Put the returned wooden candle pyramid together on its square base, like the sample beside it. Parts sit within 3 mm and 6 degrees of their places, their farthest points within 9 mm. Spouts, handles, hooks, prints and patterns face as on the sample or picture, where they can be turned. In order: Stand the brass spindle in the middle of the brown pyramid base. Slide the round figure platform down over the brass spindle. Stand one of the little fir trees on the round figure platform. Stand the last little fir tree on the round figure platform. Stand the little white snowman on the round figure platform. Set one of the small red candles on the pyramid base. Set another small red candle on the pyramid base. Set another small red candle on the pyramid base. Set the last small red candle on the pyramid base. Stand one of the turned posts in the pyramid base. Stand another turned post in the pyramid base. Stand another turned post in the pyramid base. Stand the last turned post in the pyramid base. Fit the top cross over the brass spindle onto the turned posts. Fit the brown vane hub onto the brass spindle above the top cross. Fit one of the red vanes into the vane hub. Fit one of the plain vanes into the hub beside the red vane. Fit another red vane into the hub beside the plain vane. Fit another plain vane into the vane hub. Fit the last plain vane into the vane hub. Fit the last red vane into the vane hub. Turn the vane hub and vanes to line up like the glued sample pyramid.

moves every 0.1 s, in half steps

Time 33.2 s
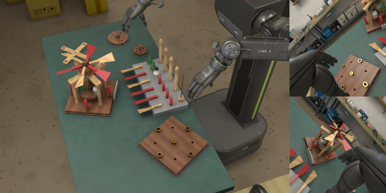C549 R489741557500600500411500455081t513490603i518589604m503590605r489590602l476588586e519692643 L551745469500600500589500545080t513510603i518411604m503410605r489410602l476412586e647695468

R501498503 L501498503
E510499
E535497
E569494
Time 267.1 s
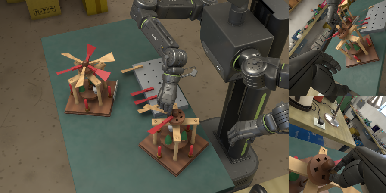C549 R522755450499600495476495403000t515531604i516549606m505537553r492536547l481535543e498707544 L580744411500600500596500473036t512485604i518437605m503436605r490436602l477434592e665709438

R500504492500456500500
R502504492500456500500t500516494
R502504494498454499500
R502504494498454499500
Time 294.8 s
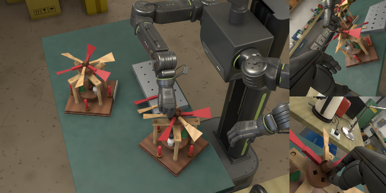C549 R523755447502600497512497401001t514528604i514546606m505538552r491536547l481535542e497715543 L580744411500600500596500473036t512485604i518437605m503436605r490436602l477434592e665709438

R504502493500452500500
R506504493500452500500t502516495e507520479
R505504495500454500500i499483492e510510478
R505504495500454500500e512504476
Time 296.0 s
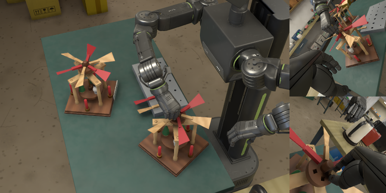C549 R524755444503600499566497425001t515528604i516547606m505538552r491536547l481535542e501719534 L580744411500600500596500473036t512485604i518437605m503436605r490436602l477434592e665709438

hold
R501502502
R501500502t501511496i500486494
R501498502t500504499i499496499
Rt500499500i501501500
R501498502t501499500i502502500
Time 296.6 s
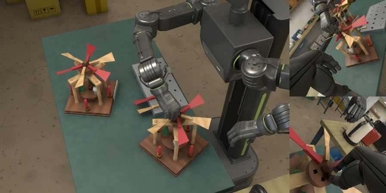C549 R524754444503600499566497425003t515527605i514548607m505538552r491536547l481535542e501719534 L580744411500600500596500473036t512485604i518437605m503436605r490436602l477434592e665709438

R501494502t501498500i502502500
R501478502t500498500i500502500e504478499
R500458506t500498500i500502500e506462502
R498438514503502497500t499493500i499509499m500499504r500499503l501499503e507452506
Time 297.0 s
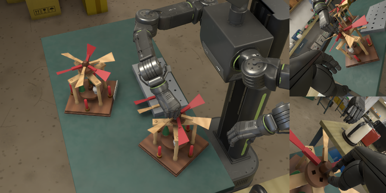C549 R524752444503600499566497425006t515525605i516550606m505538552r491536547l481535542e501716534 L580744411500600500596500473036t512485604i518437605m503436605r490436602l477434592e665709438

R492428529506506493500t498495500i498507499m500500505e502450517
R482444559507510489500t498498500m500500506r500498506l501498505e483458551
R474470592509512488500m500500505l500500503
R468490616510512486500i499500500m500500504r500500503l500500503
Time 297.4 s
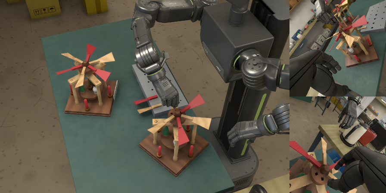C549 R522742452508600502563497422013t513521605i514557605m505537559r492534552l482533547e499709541 L580744411500600500596500473036t512485604i518437605m503436605r490436602l477434592e665709438

R468498624512512485500m500500502r500500502
R468500624512512485500m500500502r500500502e465508609
R468504622512514485500l500500501e473508611
R469514620514514485500e481510613
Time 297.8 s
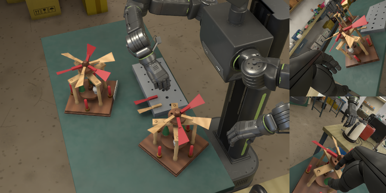C549 R517742471516599507557497418013t513522605i513557606m505537561r492534554l482534549e492710561 L580744411500600500596500473036t512485604i518437605m503436605r490436602l477434592e665709438

R470532616515516483500m500500501r500500501
R472560598515516481500
R478588575513516481500
R486610546511514482500l501499501e493562544
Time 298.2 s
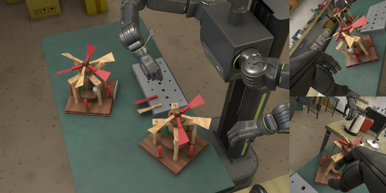C549 R512750491528595513547498412013t513522605i513557606m505537562r492534555l481534549e490716578 L580744411500600500596500473036t512485604i518437605m503436605r490436602l477434592e665709438

R494620523511514482500e494562521
R497624510510512484500e496562507
R499626504508514486500e498564499
R499624502508512486500
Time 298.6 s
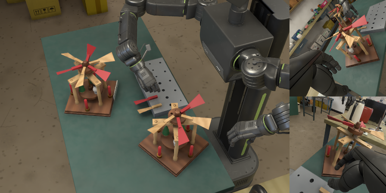C549 R511772493539591516540499408013t513522605i513557606m505537562r492534556l482533550e489727580 L580744411500600500596500473036t512485604i518437605m503436605r490436602l477434592e665709438

R499616502507512487500
R499594502507510489500
R501570502504508493500
R501538502
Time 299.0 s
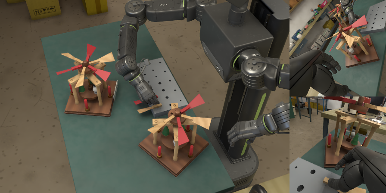C549 R511789493547587517534500406013t513522605i513557606m505537562r492534556l482533550e489738579 L580744411500600500596500473036t512485604i518437605m503436605r490436602l477434592e665709438

R501516502
hold
hold
hold
R509512506
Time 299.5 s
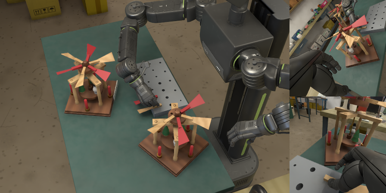C549 R511792493547587517533500406013t513522605i513557606m505537562r492534556l482533550e490739579 L580744411500600500596500473036t512485604i518437605m503436605r490436602l477434592e665709438

R516528508500502500500t500503500i500497500
R520536509t500506500i500495500e502510507
R518534509i500495500
R513522507t499505500i500494500
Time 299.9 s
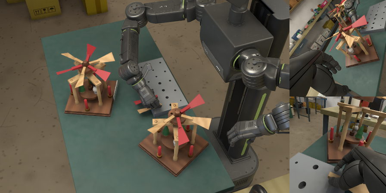C549 R514797494547587516532500405006t513526605i513553606m505537562r492534556l482533550e490741580 L580744411500600500596500473036t512485604i518437605m503436605r490436602l477434592e665709438

Rt499505500i500494500
R503502503t500505500i501494500
Rt500501499i500497499
Rt501506498i501494498m500500499r500500499l500500499
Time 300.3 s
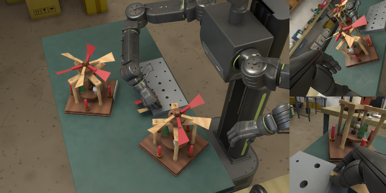C549 R514798495547586516532500405002t513529605i513549606m505537562r492534556l482533550e490742580 L580744411500600500596500473036t512485604i518437605m503436605r490436602l477434592e665709438

Rt501510496i502490496m500500497r500500497l500500498
hold
R501496502m500500497l501500498
R501478502m500500497r500500498l501501498
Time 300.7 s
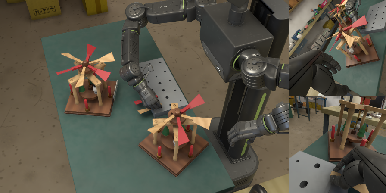C549 R515798495547586516532500405001t513529604i514549606m505537559r492534553l482533548e490742580 L580744411500600500596500473036t512485604i518437605m503436605r490436602l477434592e665709438

R501458502r500500498
R502444499500506500500m500500497r500500498l500500498
R503442495500512500500
R505442487500524500500m500500498r500500498l500500498
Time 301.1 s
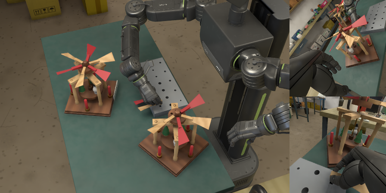C549 R515790494548587515529500404001t513529604i514549606m505537556r492534551l482533546e490738582 L580744411500600500596500473036t512485604i518437605m503436605r490436602l477434592e665709438

R507444479499534502500m500500498r500500498e497452510
R510446476501542502500e497440512
R511446474501546502500t502509498m500500498r500501498l500501498e500430508
R513448474499546502500e503424505
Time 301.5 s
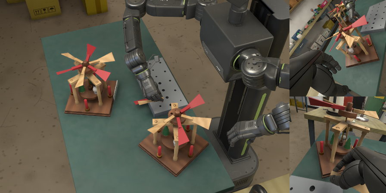C549 R516781490549587505507502400001t513529604i514549606m505537554r492534549l482534544e489728583 L580744411500600500596500473036t512485604i518437605m503436605r490436602l477434592e665709438

R513448474499546502500e505420495
R513448474500546500500e511404490
R511446474500546500500e518392478
R511446472499546502500m500501499r500501499l500501500e529376466
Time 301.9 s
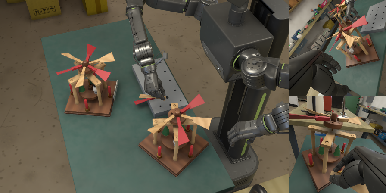C549 R518772484547588491479502402001t513529605i514549605m505537553r492535548l482534543e491712582 L580744411500600500596500473036t512485604i518437605m503436605r490436602l477434592e665709438

R513446472499546502500
R515448475499546502500
R515448475502546501500e542412465
R513446474502546501500e529446475
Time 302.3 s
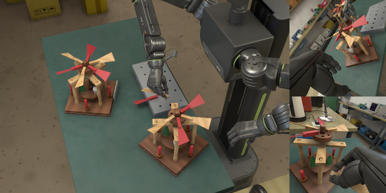C549 R520763479542588479454501411001t513529605i514549605m505538552r492536547l482535543e498692575 L580744411500600500596500473036t512485604i518437605m503436605r490436602l477434592e665709438

R513446472500548500500e519468476
R511446472499548502500
R513446472498548501500
R513446472499546502500
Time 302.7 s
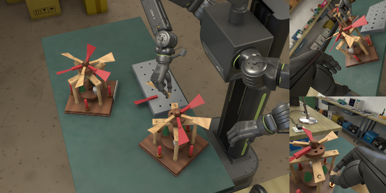C549 R522754473534589469431501428001t513529605i514549605m505538552r492536547l482535543e501686570 L580744411500600500596500473036t512485604i518437605m503436605r490436602l477434592e665709438

R516446471499546502500
R516450471499546502500
R517456467499546502500e549456440
R516466463501546502500e553460431
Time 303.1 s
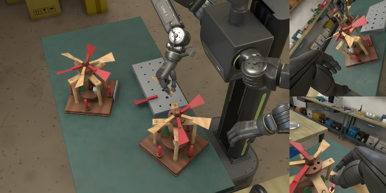C549 R524745467523589461414500449001t513529605i514549605m505538552r492536547l482535543e508679562 L580744411500600500596500473036t512485604i518437605m503436605r490436602l477434592e665709438

R517474457502546501500e557466424
R520486454502546501500e553480417
R521494452500546500500e544498412
R519506459499540502500e526518418
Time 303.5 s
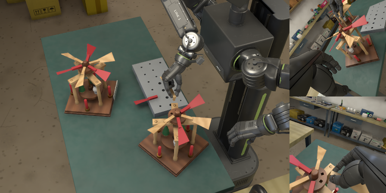C549 R526742459511590457403501475001t513529605i514549605m505538552r492536547l482535543e517675548 L580744411500600500596500473036t512485604i518437605m503436605r490436602l477434592e665709438

R516516469499532502500e508532430
R509528480e491544448
R505534487500508500500e481546462
R503528495e483536477
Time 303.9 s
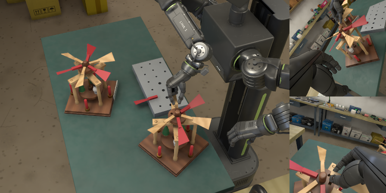C549 R528746454505590457401500489001t513529605i514549605m505538552r492536547l482535543e516681539 L580744411500600500596500473036t512485604i518437605m503436605r490436602l477434592e665709438

hold
hold
hold
Rt502510497r499501500
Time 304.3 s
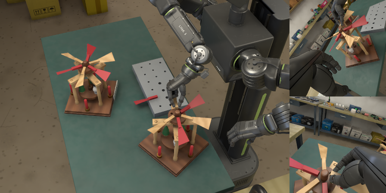C549 R528748454505590456401500490001t513529605i514549605m505538552r492536547l482535543e515684537 L580744411500600500596500473036t512485604i518437605m503436605r490436602l477434592e665709438

R499500502500502500500
R501504504502504499500
R502510507502508499500
R502508507502506499500
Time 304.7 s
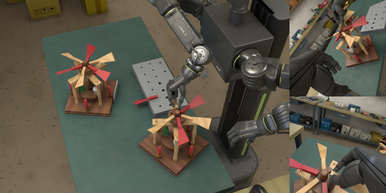C549 R528749454504590457400501492001t514529605i514549605m505538552r491536547l482535543e515684537 L580744411500600500596500473036t512485604i518437605m503436605r490436602l477434592e665709438

hold
hold
hold
hold
R501500502499498502500t502512496i501489496
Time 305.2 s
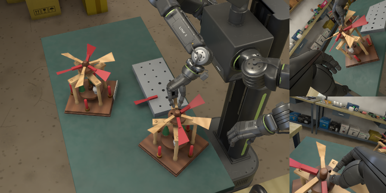C549 R528750454504591458400501493001t514529605i514549605m505538552r491536547l482535543e515684536 L580744411500600500596500473036t512485604i518437605m503436605r490436602l477434592e665709438

R503502503501496504500t502514495i501487495e490512497
R503506505e485520496
R501506504499496502500e482524497
R501508504496498501500
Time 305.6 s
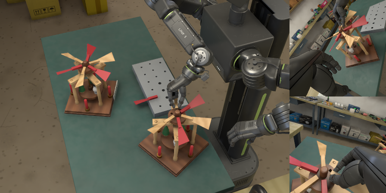C549 R529751454503591458400500491001t514530604i513548605m505538552r491536547l482535543e513687536 L580744411500600500596500473036t512485604i518437605m503436605r490436602l477434592e665709438

R501508504494500500500
R500508506494500500500
R500508506494500500500
hold
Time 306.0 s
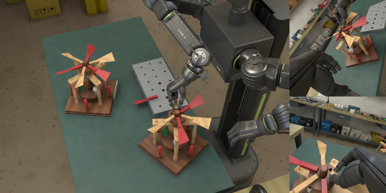C549 R528752455503589455400499491001t514530604i513548605m505538552r491536547l482535543e512688536 L580744411500600500596500473036t512485604i518437605m503436605r490436602l477434592e665709438

hold
hold
hold
R501500502501496502500t501522490i504478490m500500501
R501502502500492506500t503532482i507469481
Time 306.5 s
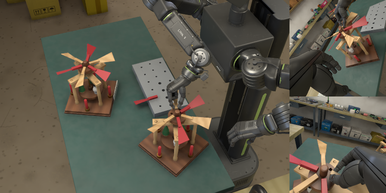C549 R528752455503589454400499490000t514530604i513548605m505538552r491536547l482535543e512688537 L580744411500600500596500473036t512485604i518437605m503436605r490436602l477434592e665709438

R499506502500488508500t503533481i507467480
R501508502496490507500i507467479e487516501
R499512502493494504500e482526499
R501518502491498502500e480534497
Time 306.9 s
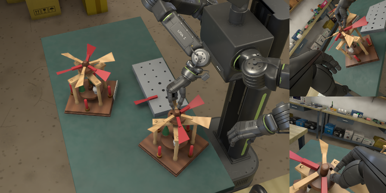C549 R528753455502588453401494485000t514532604i513549605m506538553r491536547l482535543e510690537 L580744411500600500596500473036t512485604i518437605m503436605r490436602l477434592e665709438

R500520500e483534494
R500520500e486532492
R500514500e492522492
Re496516493
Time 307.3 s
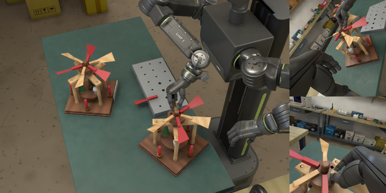C549 R528755455502587450401493485000t515532604i514549605m506538553r491536547l482535543e508695537 L580743412500600500596500473036t512485604i518437605m503436605r490436602l477434592e665709438

hold
R501512498
Rt502531483m500500499
hold
R500506500
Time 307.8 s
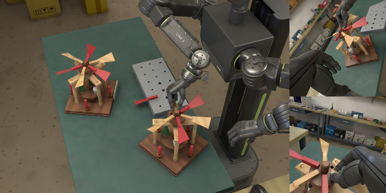C549 R528755455502587450401493485000t515532604i514549605m506538552r491536547l482535543e508695536 L580744412500600500596500473036t512485604i518437605m503436605r490436602l477434592e665709438

R499500502t501524488i505473486
R499498502t500509497i501490497
R499498502t501500500i500501500
Rt500499500i500501500
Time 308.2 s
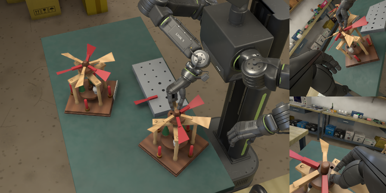C549 R528755455502587451401494485002t514530604i513550606m506538552r491536547l482535543e507695537 L580744411500600500596500473036t512485604i518437605m503436605r490436602l477434592e665709438

R501496504t500499500i500502500
R500482515t500498499i500502499
R498466524500498500500
R494460540502490501500t500493500i500506500m500500502r500498502l500498502e495462550
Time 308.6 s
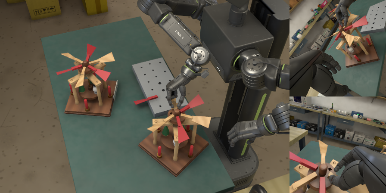C549 R528752457502587451402494484005t514528603i513552605m506538552r491536547l482535543e507694539 L580744411500600500596500473036t512485604i518437605m503436605r490436602l477434592e665709438

R487466550502478501500t499493501i499505500m500499506r500499502l500499502e492454572
R480480561504468501500m500500505r500498505l501498504e481466590
R475490566506462502500m500500505r500500504e469488602
R472498567508458502500t499499500m500501503r500500503l500500501
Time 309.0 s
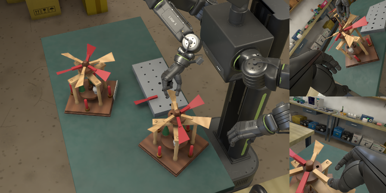C549 R525748467511588454406493466013t514522604i512557605m506538558r491534552l482533547e504688553 L580744411500600500596500473036t512485604i518437605m503436605r490436602l477434592e665709438

R472500567508456502500m500500502r500500502l500500501e458526613
R472500567506456502500m500500502l500500501
R473502565506456502500r500500502
R475506564506456502500l500500501
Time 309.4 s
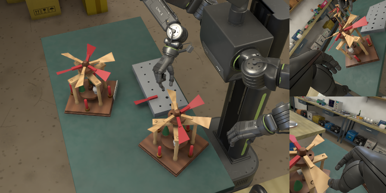C549 R520749478521590462419494442013t513522604i512557605m506537560r491534554l482533548e498693573 L580744411500600500596500473036t512485604i518437605m503436605r490436602l477434592e665709438

R476510560508456502500m500500501r500500502l500500501
R477514556508456502500l500500501
R479520550506456502500l501500501e502522573
R482528547505456503500m500499501l501500501e503522561
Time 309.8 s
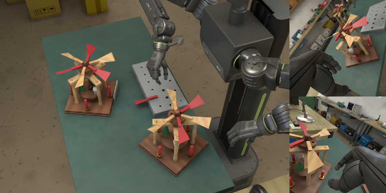C549 R517751487528592471435496425013t513522604i512557605m506537561r491534555l482533549e497697588 L580744411500600500596500473036t512485604i518437605m503436605r490436602l477434592e665709438

R482534545503456505500
R483540541503456505500
R486544538502456507500
R488550532502456507500
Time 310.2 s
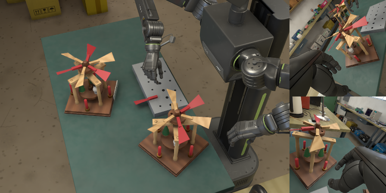C549 R513759495532593482460496409013t513522604i512557605m506536562r491534556l482533550e497703597 L580744411500600500596500473036t512485604i518437605m503436605r490436602l477434592e665709438

R491556529502454507500
R492562525502454507500
R492564523502454507500
R492566523502456507500
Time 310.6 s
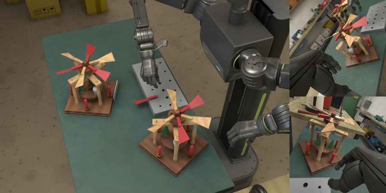C549 R512768499532594491482496402013t513522604i512557605m506536562r491534556l482533550e495712599 L580744411500600500596500473036t512485604i518437605m503436605r490436602l477434592e665709438

R492566523502456507500e489552495
R494566523502456507500e490554491
R494566523502456507500e491550487
R494564523502456507500
